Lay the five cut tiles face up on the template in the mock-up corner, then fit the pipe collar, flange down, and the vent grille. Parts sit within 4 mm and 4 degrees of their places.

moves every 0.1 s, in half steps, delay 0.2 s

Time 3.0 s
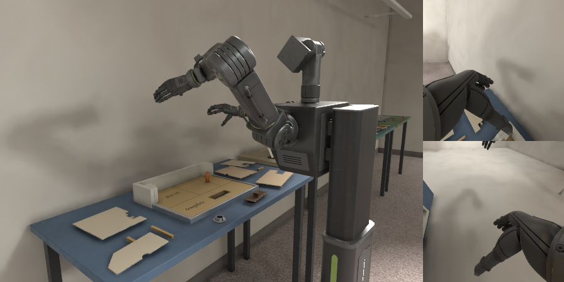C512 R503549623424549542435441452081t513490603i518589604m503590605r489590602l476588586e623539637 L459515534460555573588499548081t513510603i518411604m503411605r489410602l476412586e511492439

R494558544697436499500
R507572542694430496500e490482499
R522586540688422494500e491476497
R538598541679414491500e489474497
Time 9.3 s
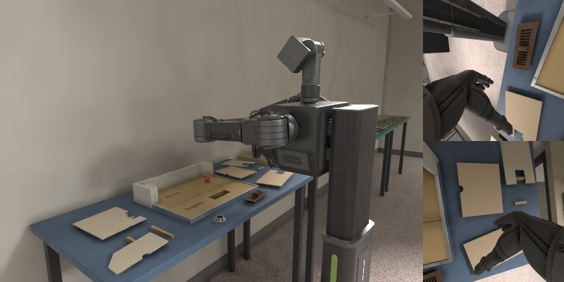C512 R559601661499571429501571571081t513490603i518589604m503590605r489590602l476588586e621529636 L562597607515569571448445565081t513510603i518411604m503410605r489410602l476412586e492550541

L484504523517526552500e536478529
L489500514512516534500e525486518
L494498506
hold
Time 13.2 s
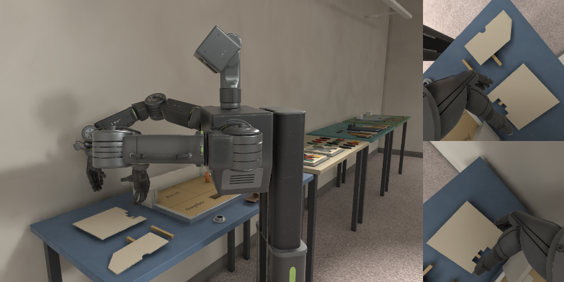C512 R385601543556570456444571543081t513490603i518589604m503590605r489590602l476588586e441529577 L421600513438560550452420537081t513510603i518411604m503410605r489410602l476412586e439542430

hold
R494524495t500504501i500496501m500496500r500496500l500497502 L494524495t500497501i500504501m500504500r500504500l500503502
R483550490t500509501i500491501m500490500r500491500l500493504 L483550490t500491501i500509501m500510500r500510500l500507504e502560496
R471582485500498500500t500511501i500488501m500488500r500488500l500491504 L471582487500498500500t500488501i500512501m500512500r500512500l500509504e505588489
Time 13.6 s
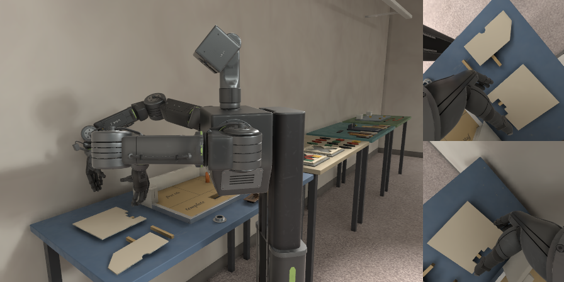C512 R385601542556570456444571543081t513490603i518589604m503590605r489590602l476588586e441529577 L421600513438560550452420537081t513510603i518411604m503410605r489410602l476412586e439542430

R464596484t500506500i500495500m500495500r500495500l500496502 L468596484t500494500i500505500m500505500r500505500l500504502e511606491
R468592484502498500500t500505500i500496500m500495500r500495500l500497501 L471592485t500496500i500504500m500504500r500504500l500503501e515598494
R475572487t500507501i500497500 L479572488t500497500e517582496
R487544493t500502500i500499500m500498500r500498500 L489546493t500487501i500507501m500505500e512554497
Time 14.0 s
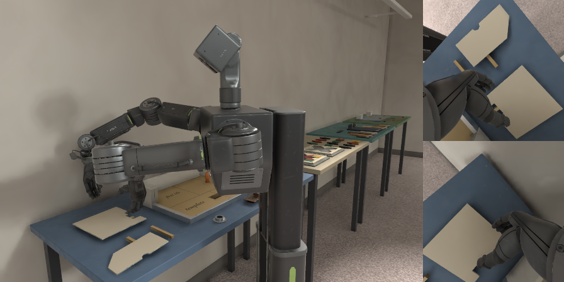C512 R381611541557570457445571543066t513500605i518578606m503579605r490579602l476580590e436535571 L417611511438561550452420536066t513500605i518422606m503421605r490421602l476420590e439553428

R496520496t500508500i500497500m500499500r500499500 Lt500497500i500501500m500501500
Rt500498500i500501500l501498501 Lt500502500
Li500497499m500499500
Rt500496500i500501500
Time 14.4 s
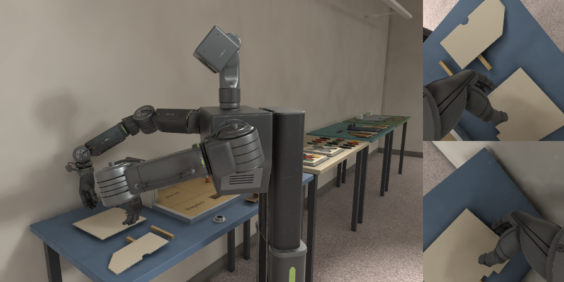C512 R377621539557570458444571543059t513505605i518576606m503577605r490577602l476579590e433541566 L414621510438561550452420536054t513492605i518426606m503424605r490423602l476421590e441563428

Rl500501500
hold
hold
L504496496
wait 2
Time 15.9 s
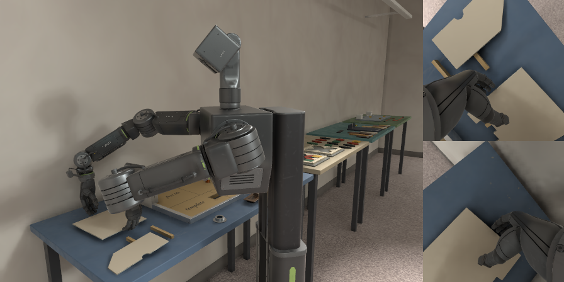C512 R378627539557570457444571543061t513503605i518576606m503576605r490577602l477578591e432545565 L413626511438561550452420536062t513498605i518423605m503424605r490423602l476421590e443569429

R517510488 L491512507
R520504486 L487504511
R520502486i500502500m500501500 L482504514
R515502490 Lm500497500
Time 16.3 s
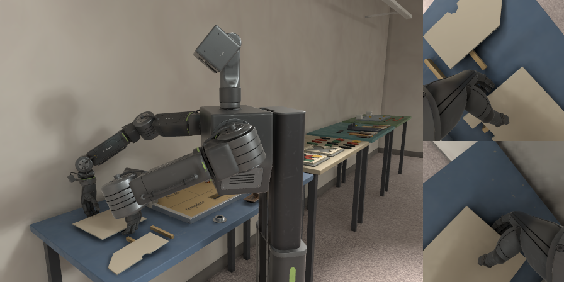C512 R379631538556571457444571543060t513503605i518575606m503576605r490577602l477578591e432547565 L412630511438561550452420537061t513498605i518424605m503425605r490423602l476421590e444571430

Ri500503499 L491502507502498502500
Rm500501500 Lm500496500
Ri500503500 L496502502
Rm500502500 Li500499501
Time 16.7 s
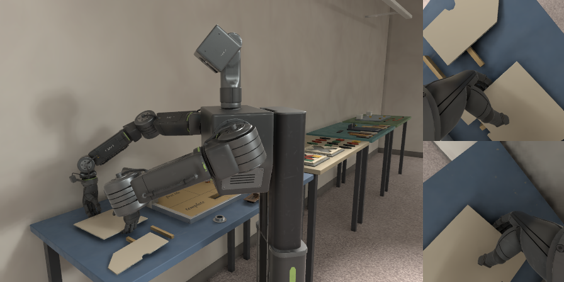C512 R381631536556571457443570543060t513503605i518575605m503576605r490577602l477578591e433546566 L411630513438561549451421537060t513498605i518424605m504426605r490423602l476421590e444571432

Lm500496501
R506496497m500501500 L498496500
R504484496 L498484500m500496500
R504470496 L498470500
R504454496m500499500 L500454500
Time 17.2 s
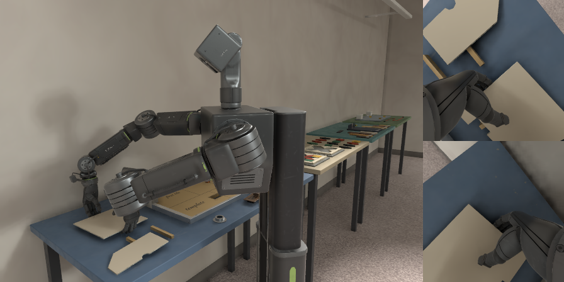C512 R381630536556571457443571543062t513503605i518576605m503577605r490577602l477578591e433546567 L410630513438561549451421536062t513498605i518423606m504423606r490423602l476421590e444571432

R506432497r500498500 L502432498i500502500m500502500r500501500
R506408497 L504408498e480442496
R508392497500504500500i500498500r500497500 L501392492500506500500i500503500r500502500e477422487
R512386497500516500500i500497500 L494386479500516500500i500503500e475400473
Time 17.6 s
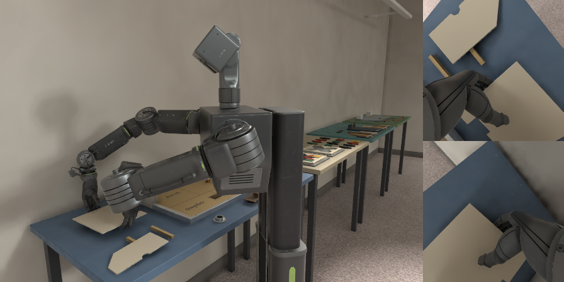C512 R381623536556571457444571543063t513503605i518579605m503577605r490578602l477578591e434543569 L410623513437560549452420536064t513498605i518421605m504422605r490422602l476421590e443569431

R519404496500528500500 L488404464500530500500i500504500e481408454
R527434493500542500500i500497500r500497500 L483432450500544500500e489422436
R536464488500552498500 L478460439500552500500e495444433
R540482486500556498500 L475478437500556500500e502466430
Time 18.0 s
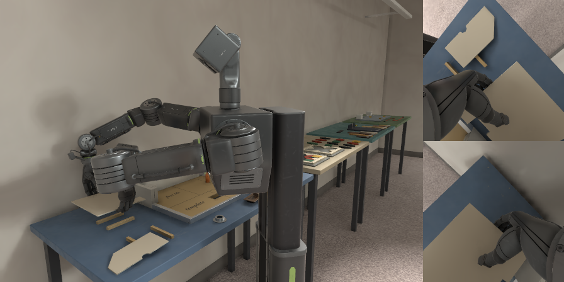C512 R382607536552571452448571548062t513503605i518578605m503576605r489578602l477578591e438534573 L409607510442560555455420541062t513498605i518423605m504423605r490423602l476421590e439555427

R544490485500558498500i500498500 L471488438502558500500e505486436
R544490481500558500500i500498501r500497501e534500538 L468490442502560500500
R547490479500558500500 L468490444500560500500r500502500
R547490475498558500500e531512534 L468490446500560500500
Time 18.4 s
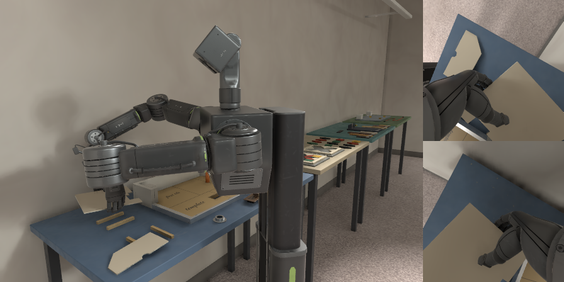C512 R388604533535571439465571562061t513503605i518577605m503576605r489577602l477578591e443530579 L405603501462560570469420552062t513498605i518423605m504423605r490423602l476421590e439548416

R549490473498558500500i500497500r500498500e531512532 L469490450500558500500
R550492469498558498500 L467492454502558500500e504496482
R552492465500560498500r500499500 L468492460502558502500e501486494
R552492463500560498500e516506516 L468492462500560502500i500502500e495476506
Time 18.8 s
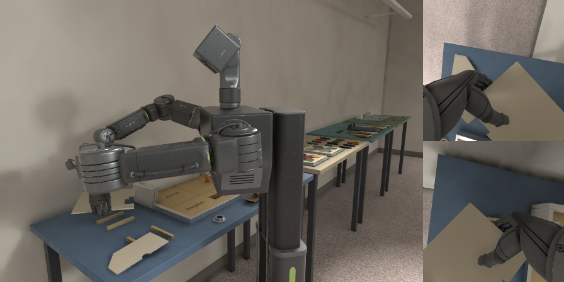C512 R394603529514570430486571569061t513503605i518576605m503576605r489576602l477578591e449530586 L400602493487561578487421559062t513498605i518424605m504423605r490423602l476421590e440548409

R548490463500554500500e515508514 L471492469500556502500r500501501e494474515
R542492466500546500500r501500500e507512509 L475492473500548500500e492474521
R531494473500534500500i501499500e502504502 L482494482500534500500e496480522
L491494489500520500500
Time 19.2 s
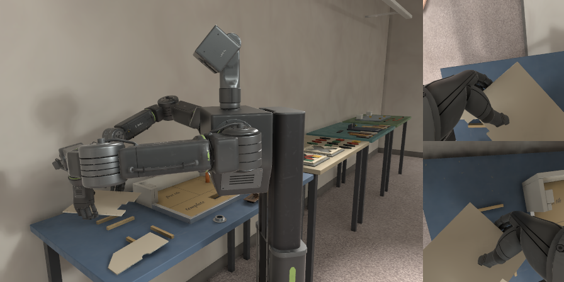C512 R401602524491571430509571570061t513503605i518576605m503576605r489576602l477578591e453531589 L396601488512560579507420560062t513498605i518424605m504423605r490423602l476421590e440546409

hold
Rr499500500 Lr500501500
Ri499500500 Li500501501
Li500500501r500501499
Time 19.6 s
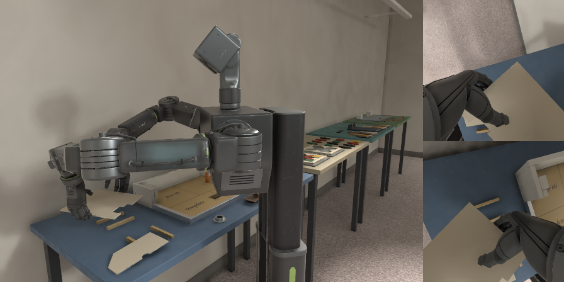C512 R403601521483571431517571569061t513503605i518576605m503576605r490576602l477578591e454532590 L394601486521560577514420559062t513498605i518425605m504423605r490423603l476421590e440543411

hold
B500499499
R502498498500502500500i500499501r500499499 Li500501500 B499498496
B499496493
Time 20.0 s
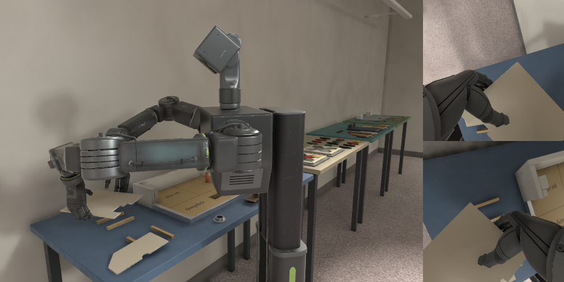C512 R403601521483571431517571568061t513503605i518577605m503576605r489577602l477578591e454532590 L394601486521560577514420559062t513498605i518423606m504423605r490423602l476421590e440543411

B498495491
R504496500500500500500 B498494489
Ri500498500 L502498500 B497493486
B497492485
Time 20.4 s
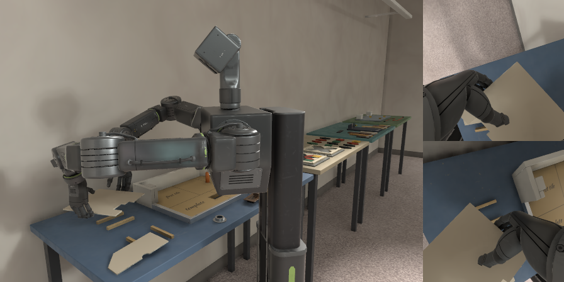C512 R404601526481570431519571568062t513503605i518577606m503576605r489577601l477578591e456532592 L394601490523560576515420558062t513498605i518423606m504423605r490424602l476421590e439543414

Rr500500501 Li500502500 B497491484
Ri500498500 B497491483
Li500502499 B496491482
B496491483
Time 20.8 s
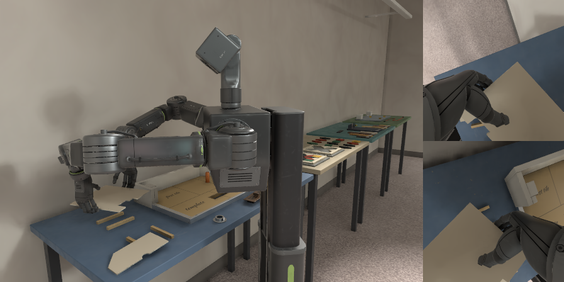C512 R408601535478570432522571567061t513503605i518577606m503576605r489577602l477578591e461532598 L396600500526560575518420558062t513498605i518424606m504423605r490423602l476421590e437543421

R504498496 Lr499500501 B497491484
B497492485
Ri500499499r501499500 B497493486
Li500500501 B497494488
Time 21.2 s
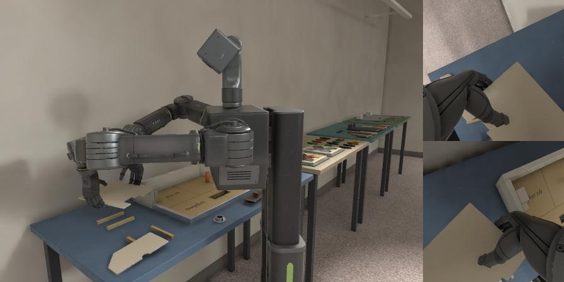C512 R411601544475570433525571566061t513503605i518576606m503576605r489577602l477578591e468532605 L398600510530560574521420557062t513498605i518425605m504423605r489422602l476421590e435543430

Lr501502500 B498495490
B499496493
B500498496
Ri500499501 Lr500502500 B500499498
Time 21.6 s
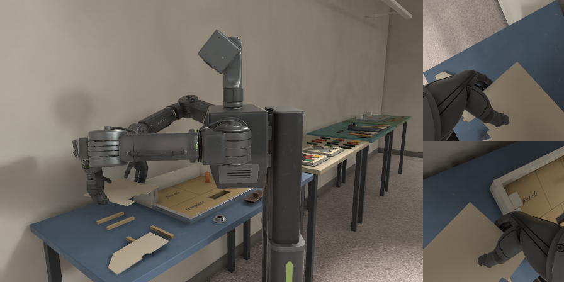C512 R414601551473570434527571565061t513503605i518576605m503576605r490577602l477578591e474532610 L400600517532560573522420556062t513498605i518424605m504423605r489422603l476421590e434543436

B499499498
Ri500499501r499499499 B499498496
B499496493
B498494490
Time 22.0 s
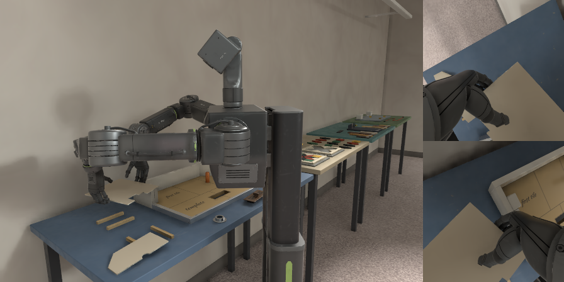C512 R415601552473571435528571565061t513503605i518577605m503576605r490577602l477578591e475532611 L400601518533560573523420556062t513498605i518424605m504423605r489423602l476421590e434543437

Rr500499500 Lr500502499 B497493488
B497493486
B497492484
Rr500499501 B497491483
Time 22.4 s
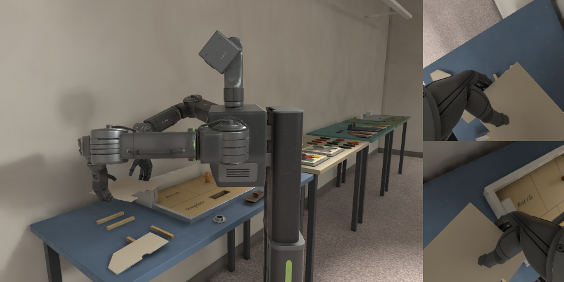C512 R418601558471570435530571564061t513503605i518577606m503576605r489577601l477578591e479532615 L402601525535560572524420555062t513498605i518424605m504423605r489424602l476421590e433543442

B497491483
Lr500500501 B497491483
B496491483
Ri500498500 B496491484
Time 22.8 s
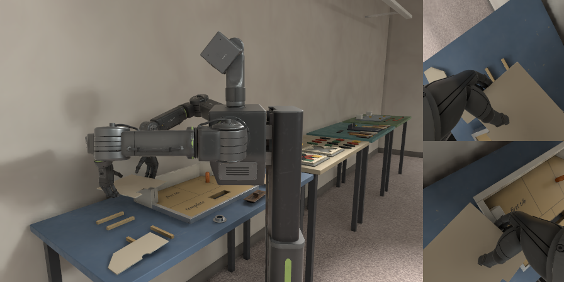C512 R422601567467570437533571562061t513503605i518577606m503576605r489577602l477578591e486532621 L405601535539560570527420554062t513498605i518424605m504423605r489424601l476421590e432543450

B497492486
B498493488
Li500501500 B498495490
B498496492
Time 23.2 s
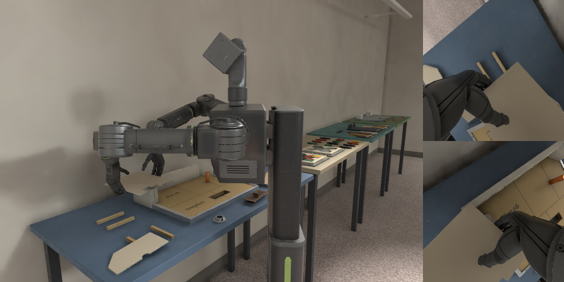C512 R428601575465570438536571561061t513503605i518576605m503576605r489577602l477578591e494532626 L409600544542560568530420553062t513498605i518424605m504423605r489423602l476421590e432543458

B499498494
Ri500499500
Li500501500 B500499498
Rr501499499 B499498497
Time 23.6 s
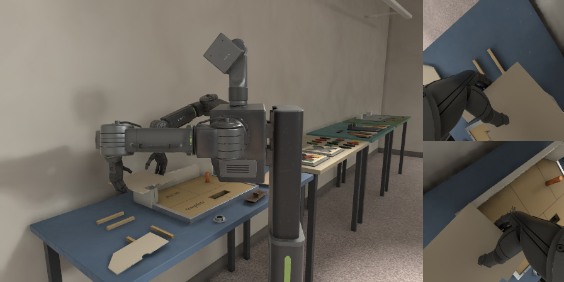C512 R430601579463570439537571560061t513503605i518576605m503576605r489577602l477578591e498532629 L410601548543560567531420552062t513498605i518424605m504423605r489423602l476421590e432543462

Lr501502500 B499496494
B498495491
B498494488
B497493486
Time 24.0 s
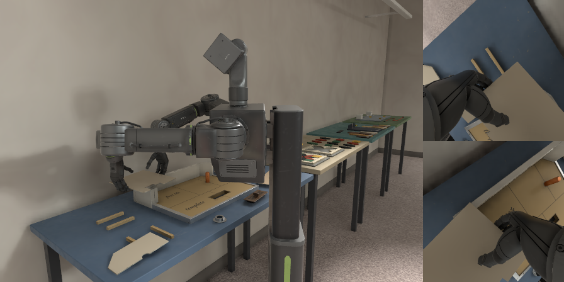C512 R431601581463571440538571560061t513503605i518576605m503576605r490577602l477578591e500532630 L411601550544560567531420552062t513498605i518424605m504423605r490423602l476421590e432543464

Ri500499500 Lr500501500 B497492485
Rr499500501 B497491484
B497491483
Lr499501500 B496491483
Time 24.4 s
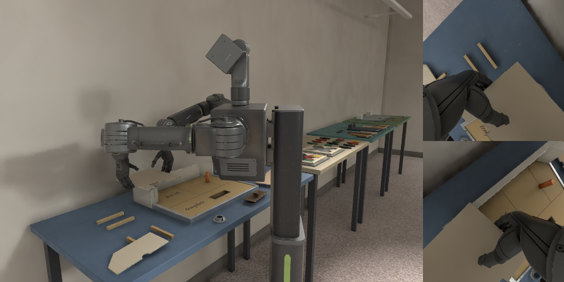C512 R436601588460570441540571558061t513503605i518576605m503576605r490577602l477578591e506532634 L415601558547560565533420550062t513498605i518424605m504423605r490423602l476421590e432543471

Ri500499500 B496491483
B497491484
B497492485
B498493487
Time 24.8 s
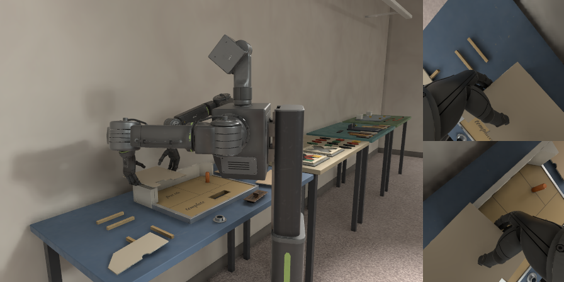C512 R443601596457570443543571556061t513503605i518576605m503576605r489577602l477578591e515532638 L420601567550560562536420549062t513498605i518424605m504423605r489423602l476421590e433543480

Rr500498500 B498494489
B498495491
B498497494
hold
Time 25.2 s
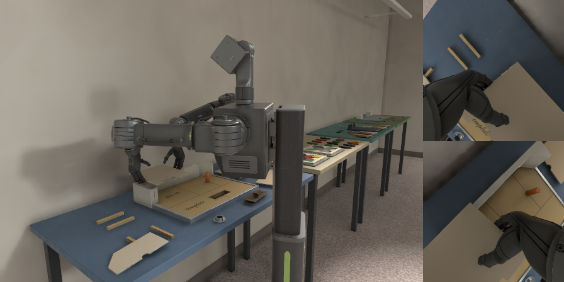C512 R447601602455570445545571554061t513503605i518576605m503576605r489577602l477578591e521532642 L423601574552560561537420547062t513498605i518424605m504423605r489423602l476421590e433543486

Li499500500 B500499499
Lr501501499 B500498497
B499497494
B498496491
